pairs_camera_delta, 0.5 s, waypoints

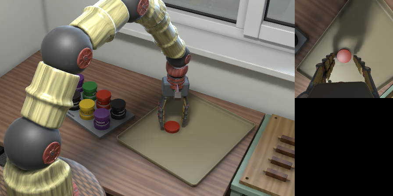R 93 80 1666, -4 80 59, 100 -2 9, 68. Base. Camera 1117, 2 -80 -60

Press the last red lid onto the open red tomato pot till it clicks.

position x=+0 y=+7 z=+6 rotation rx=+0.3 ry=+0.1 rz=-0.9 | base forward=+0 left=+0 turn_left=-0.1
